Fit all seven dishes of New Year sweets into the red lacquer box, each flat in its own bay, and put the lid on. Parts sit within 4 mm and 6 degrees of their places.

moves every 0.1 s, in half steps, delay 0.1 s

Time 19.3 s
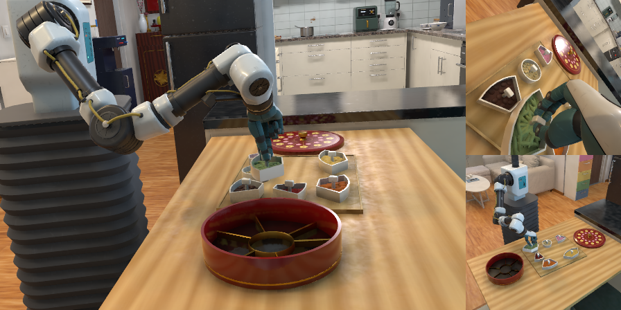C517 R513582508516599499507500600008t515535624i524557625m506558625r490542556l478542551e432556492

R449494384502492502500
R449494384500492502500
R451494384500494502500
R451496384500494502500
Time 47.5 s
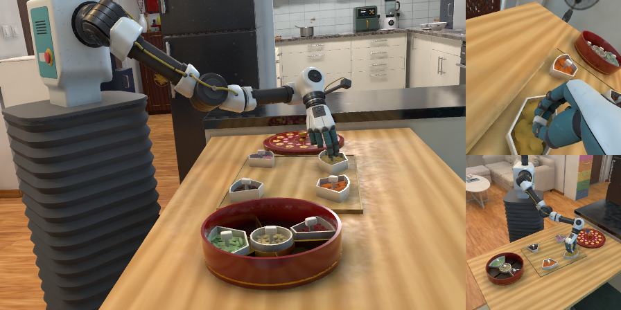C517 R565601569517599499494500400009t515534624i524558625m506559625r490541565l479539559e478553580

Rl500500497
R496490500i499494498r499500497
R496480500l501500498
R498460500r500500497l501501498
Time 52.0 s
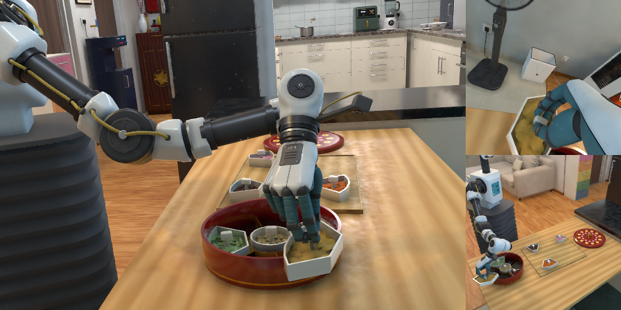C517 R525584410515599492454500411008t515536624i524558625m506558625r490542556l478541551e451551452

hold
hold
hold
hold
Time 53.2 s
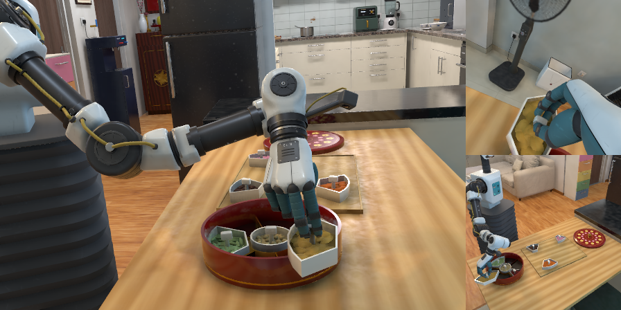C517 R526583414517599497484500401008t515536624i524558625m506558625r490542556l478541551e444557448

R500490524500436500500
R500492522500436500500
R500494522500438498500
R500494522500438498500
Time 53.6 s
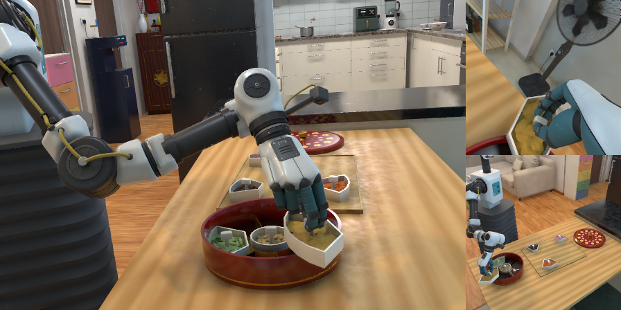C517 R526582418516599504529499404008t515536624i524558625m506558625r490542556l478541551e434561439

R502494524500436500500
R502494522500438500500
R502494522502438500500
R500496522502438500500
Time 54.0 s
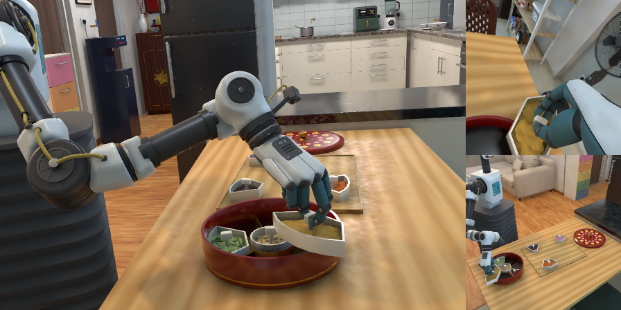C517 R527582423513599510567499426008t515536624i524558625m506558625r490542556l478541551e426559428

R500496522500438498500
R502496522500438498500
R502496524502436498500
R502496524502438500500
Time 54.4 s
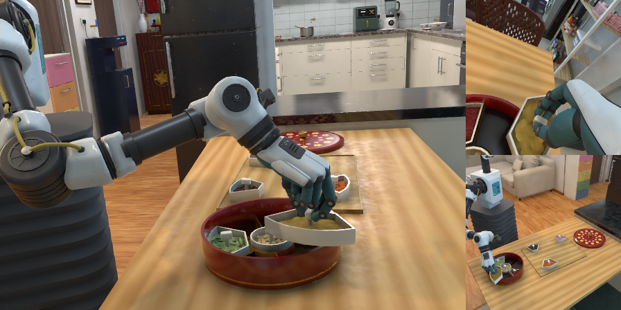C517 R527582428507599515592499462008t515536624i524558625m506558625r490542556l478541551e422552417

R502498522500440500500
R504498522500440500500
R502498520500442498500
R502500520502444498500
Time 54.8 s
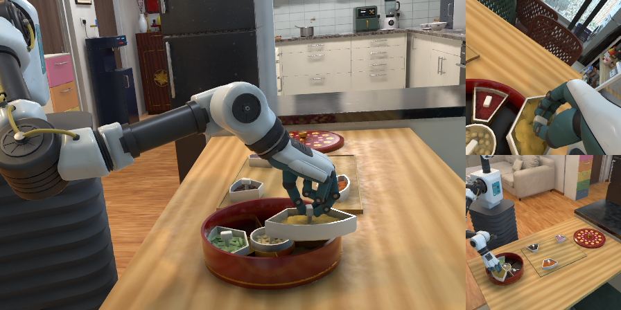C517 R528583432500599517600499504008t515536624i524558625m506558625r490542556l478541551e423547414

R502500520500444500500
R502500524500444500500i498493497m500495498l500501499
R500500524500442500500
R500500524500442498500
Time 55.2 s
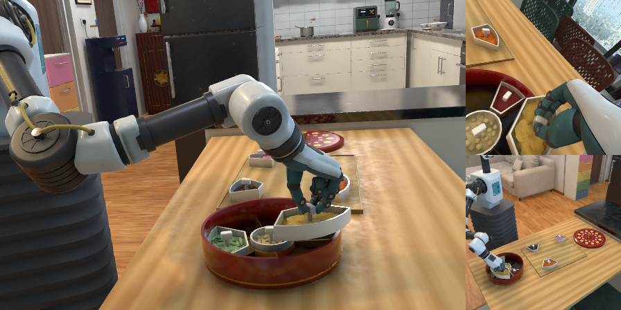C517 R528584436494599516591499542008t515536624i524558625m506558625r490542556l478541551e430546418

R500498520500450498500
R500498516500460500500
R498498510500476500500
hold
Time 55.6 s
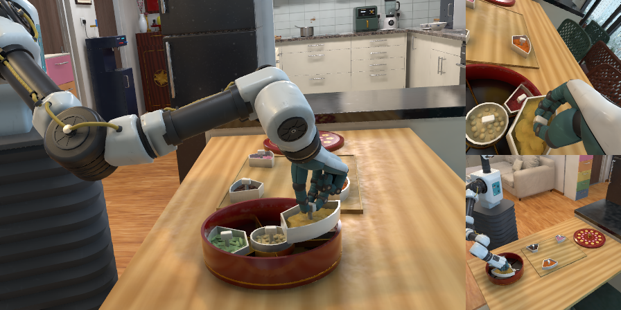C517 R529585440489599513571498571008t515536624i523558625m506558625r490543556l478542551e440546426

hold
hold
hold
R490500490498502498500
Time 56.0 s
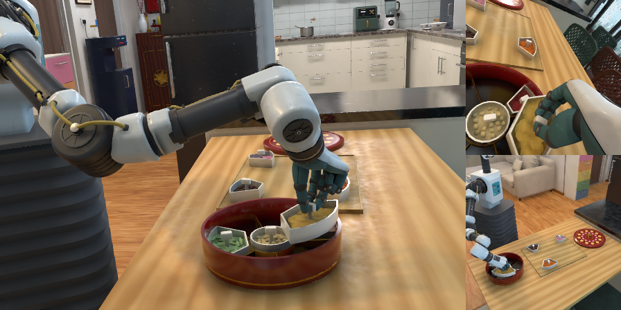C517 R529585440489599513568498573008t515536624i523558625m506558625r490543556l478542551e441545427

R484506480
R484514482498502498500
R490522492
R496534502
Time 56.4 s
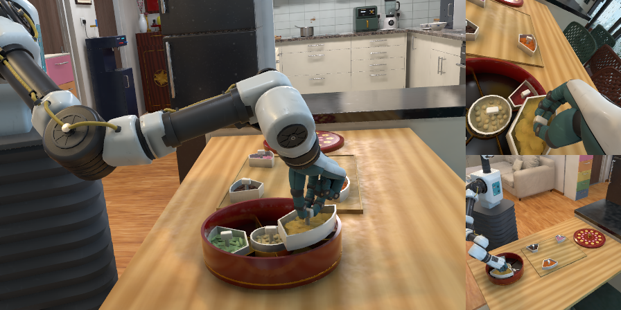C517 R527587437490599512569498573008t515536624i523558625m506558625r490543556l478542551e438546425

R498542502
R498538504
R498526502
R496516500
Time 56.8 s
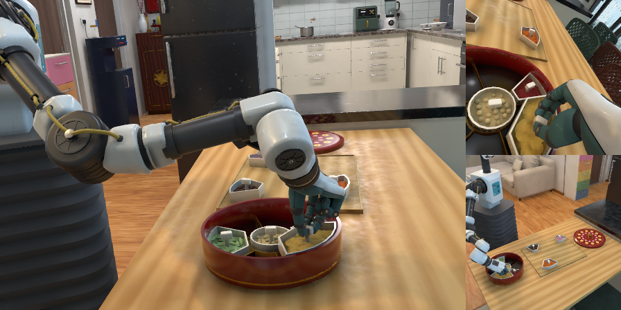C517 R527596437490599512569498573008t515536624i523558625m506558625r490543556l478542551e438548427

R496512500
R496512502
R498508502
R498502502
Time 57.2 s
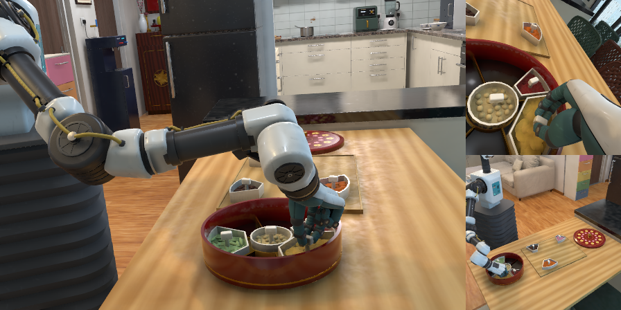C517 R527600437490599512569498573008t515536624i523558625m506558625r490543556l478542551e439549428

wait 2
Rt500506498i500497499m500497499
Rt500499500i500499500m500499500
R498494500t500498500i500502500m500502500
R498490500t500496500i500504500m500504500
R498478500t500494500i500507500m500508500r500499502l500499501
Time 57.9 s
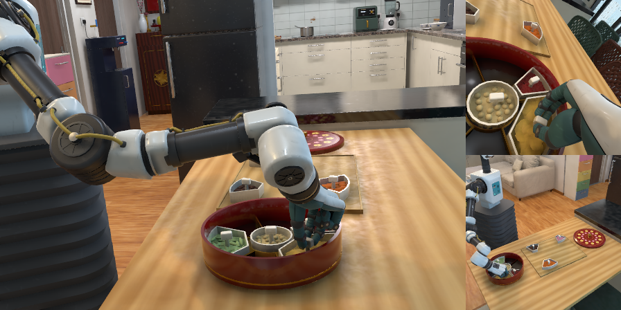C517 R527601437490599512569498573011t515534624i523559625m506559625r490543556l478542551e439549429

R498464506t500494500m500506500r501497503l501498505
R504452526498496498500r500498506l500499504
R512448552494492494500r500499504l501498504
R523460582490488490500i501501500r500500503l501499504
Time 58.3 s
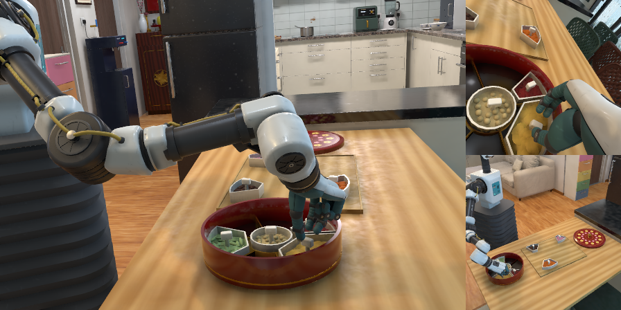C517 R527595439491599511568498573024t515528624i523566625m506566625r490540559l478540554e439548428

R529478602488484486500r500500502l501499504
R533492614488482484500r500500502
R535494616488482484500r500500502
R535496616488482484500r500500502l500500501
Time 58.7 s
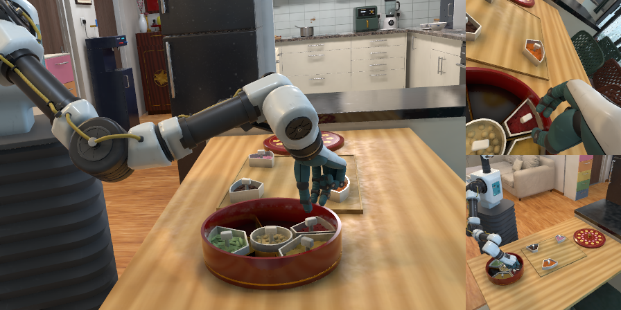C517 R534590457499600503560498580025t515527624i524567625m506566625r490540563l479539559e443553440

R535496616488482482500r500500502
R533496616488482482500
R533496614488484482500
R535496616490482482500
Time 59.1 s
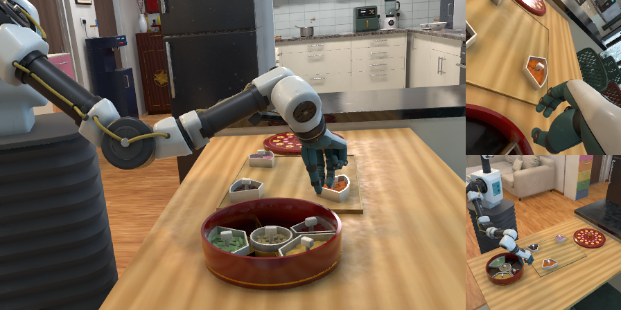C517 R542590480510599495549499587025t515527624i524567625m506566625r490540566l478539560e449556461

R533500612492482480500
R533506610492482480500
R531514606492484482500
R527518590494486484500
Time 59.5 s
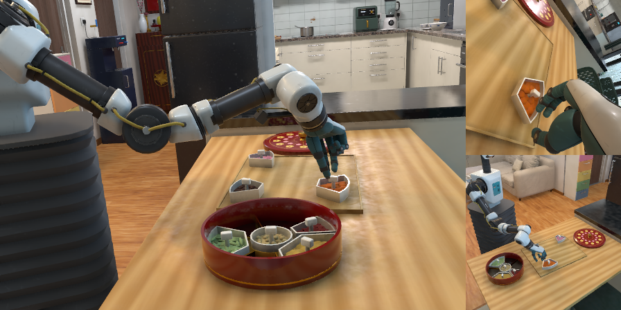C517 R550591503524597491538499592025t515527624i524567625m506566625r490540566l478539560e453552480

R516518566496490488500
R506510534498494492500
R502500514
hold
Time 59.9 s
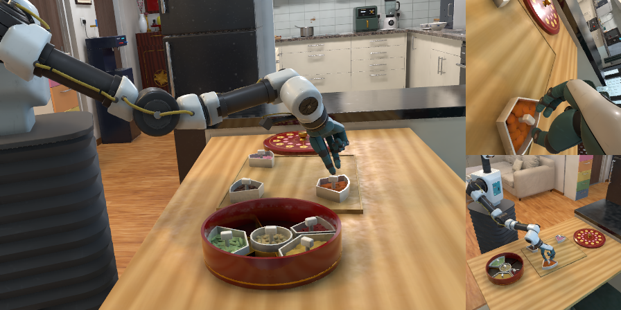C517 R555595517532594490531500595025t515527624i524567625m506566625r490540566l478539560e455547490

hold
R496496500
hold
hold
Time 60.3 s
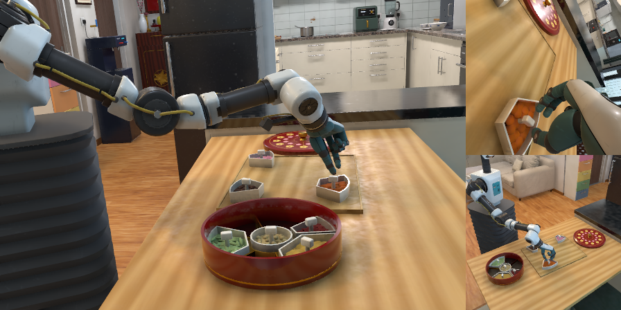C517 R555595517533594490530500595025t515527624i524567625m506566625r490540566l478539560e455547490

R496512500
R496528502t500504500i500496500m500496500
R494530502
R496518502i500496500m500496500
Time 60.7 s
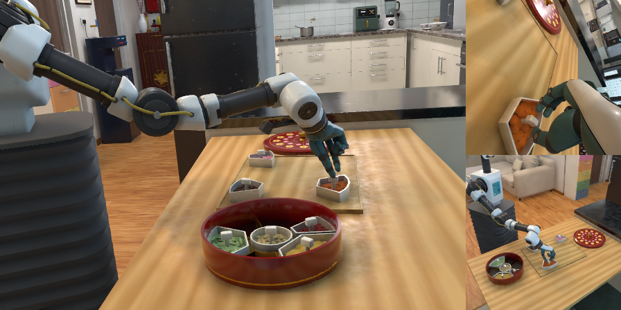C517 R555598517533594490531500595023t515528624i524566625m506566625r490540566l478539560e455547490

R496508500i499500500m500499500
Rt501506499i499498499m500497499r500501498l500500498
Rt500501500i500499500m500499500r500501500l501500500
Rt501504499i500497500m500497499r500500499l501500499
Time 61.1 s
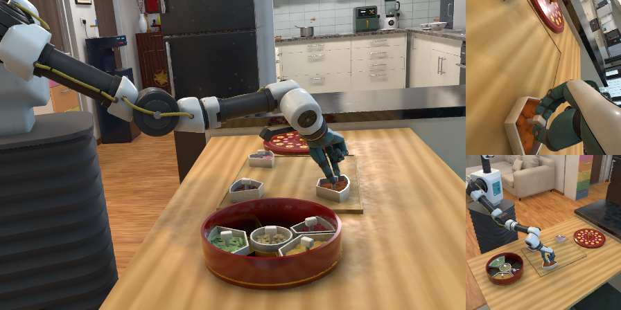C517 R554601517533594490531500595015t515532624i523562625m506562625r490540565l478539559e455547490

Rt500502501i500498501m500497501r500500501l500500501
R498496502i500497501m500496501
Rt500497501i500496501m500502501
Ri500494500
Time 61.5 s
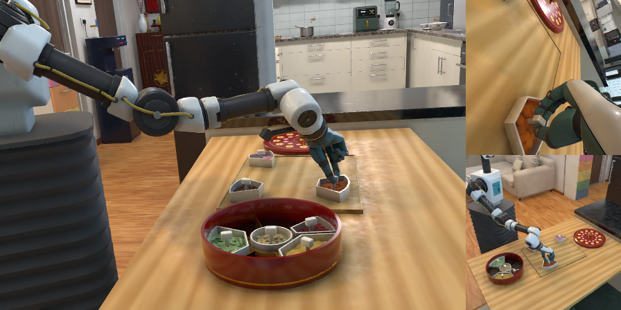C517 R554601517533594490531500595011t515534624i524560626m506559626r490540565l479539559e455547490

Rt500500499i500496499m500499499
Rt500508498i499496498m500494498l501500499
Rt501514496i499495497m500492497r500500497l501500497
R496494500t501517495i499494497m499493497
